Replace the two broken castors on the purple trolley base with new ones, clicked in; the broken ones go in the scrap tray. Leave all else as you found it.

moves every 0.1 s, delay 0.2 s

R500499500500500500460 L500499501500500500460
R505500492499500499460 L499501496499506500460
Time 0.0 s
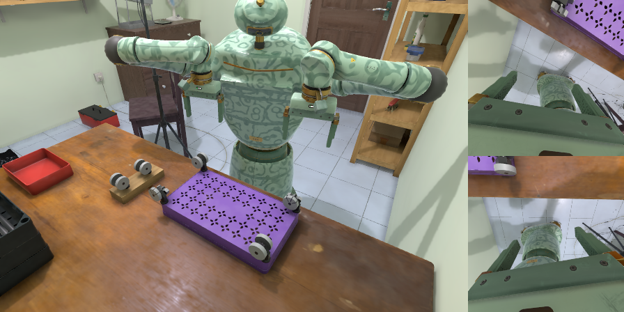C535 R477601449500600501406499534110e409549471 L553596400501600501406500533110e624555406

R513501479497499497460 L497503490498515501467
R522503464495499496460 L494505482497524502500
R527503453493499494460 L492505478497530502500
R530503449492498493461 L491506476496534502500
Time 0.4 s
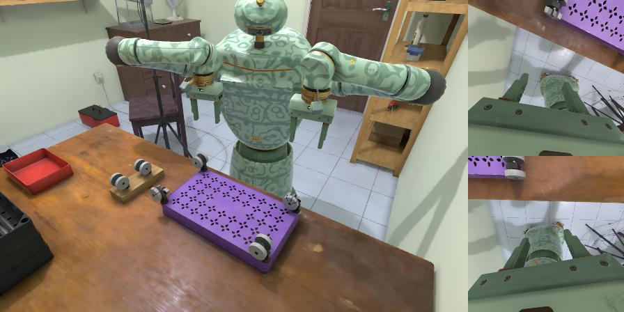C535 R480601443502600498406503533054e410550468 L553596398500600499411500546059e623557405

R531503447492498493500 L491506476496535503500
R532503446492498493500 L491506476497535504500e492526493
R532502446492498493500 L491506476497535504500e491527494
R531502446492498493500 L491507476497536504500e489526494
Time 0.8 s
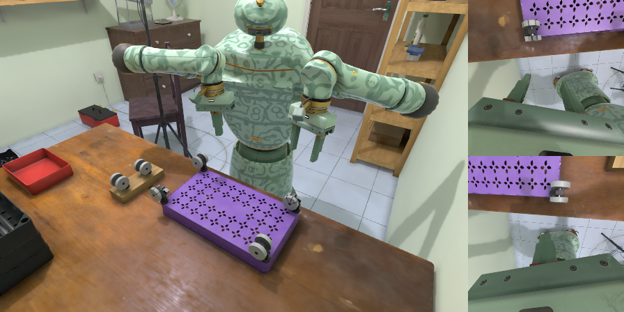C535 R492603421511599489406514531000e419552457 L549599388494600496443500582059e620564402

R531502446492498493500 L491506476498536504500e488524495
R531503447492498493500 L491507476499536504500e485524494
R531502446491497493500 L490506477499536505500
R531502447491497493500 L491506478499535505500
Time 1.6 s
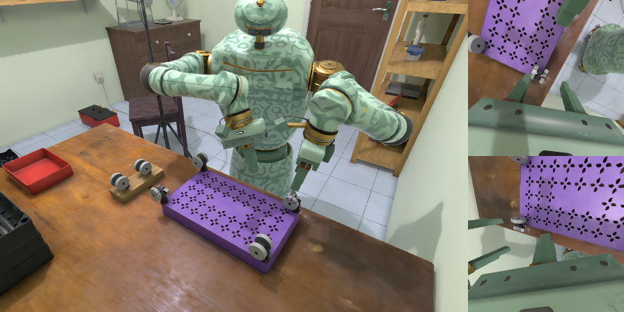C535 R518605377531591472409537519000e443562439 L542605368482598509539499592059e609582397

R507499489497499498500 L498500496500507501500
hold
R500499499 L500499501499500500500
R500499500
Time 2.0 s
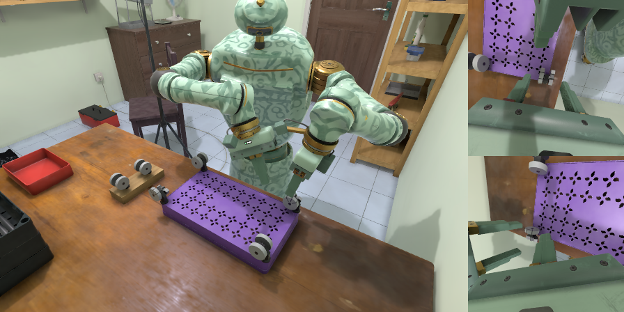C535 R522606369535588468410541515000e451565437 L540606365482597513556500583059e604581396

hold
hold
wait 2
R500498501
hold
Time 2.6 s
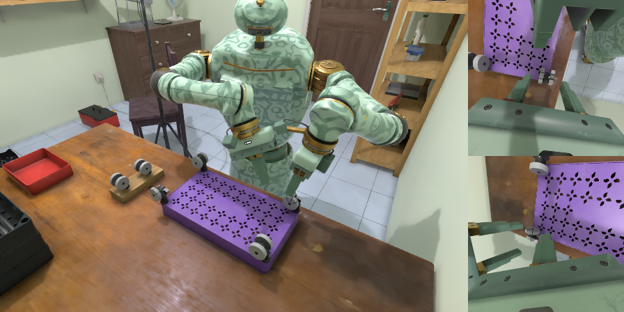C535 R522606369535588468410541515000e451565437 L540606365482598512556500583059e604582396

L500498501
hold
hold
R502515501 L501514502501500499500
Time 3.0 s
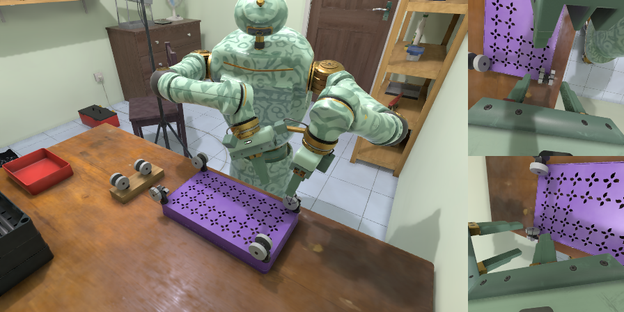C535 R522605369535588468410541515000e451565437 L540606365482598512556500583059e604581396

R503531501501501501500 L502528503502499499500
R502540501 L502535502
R501536501500500500500 L501532501
R500529501 L500526501
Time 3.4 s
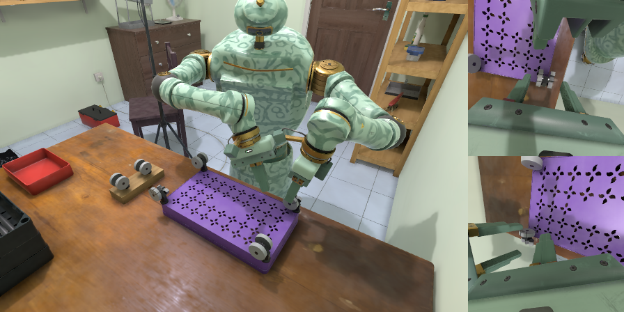C535 R523612369535588468410541516000e452568436 L540612365483598513555498583059e605585397

R500520501 L499519501
R500510501 L500510500
hold
hold
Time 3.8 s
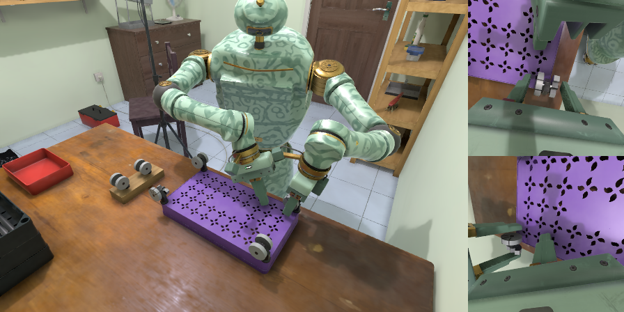C535 R523624369535588468410541515000e451575436 L541624366483598514555498583059e605593398

L500499500500500500460
L500499501500500500460
L500499500500500500460
L500499500500500500490
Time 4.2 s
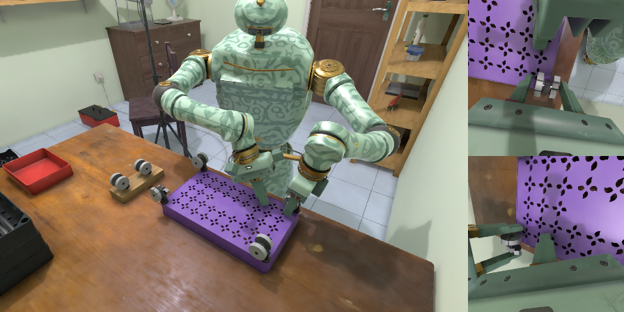C535 R523624369535588468410541515000e451576436 L541624366483598514555498583039e605593399

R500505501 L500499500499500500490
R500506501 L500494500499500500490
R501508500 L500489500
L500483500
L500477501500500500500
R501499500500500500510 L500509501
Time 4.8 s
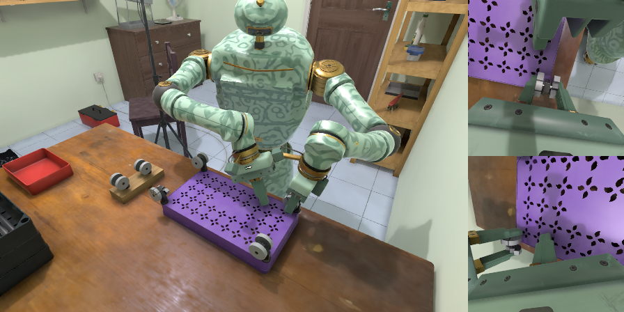C535 R523624369535588468410542515000e451576436 L541624366483598513555498583036e605593398

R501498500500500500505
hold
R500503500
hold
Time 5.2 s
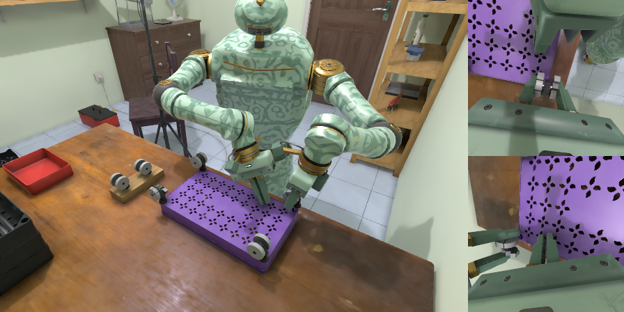C535 R523623369535588467410542515005e451575436 L540621366482598513555499583036e605591398

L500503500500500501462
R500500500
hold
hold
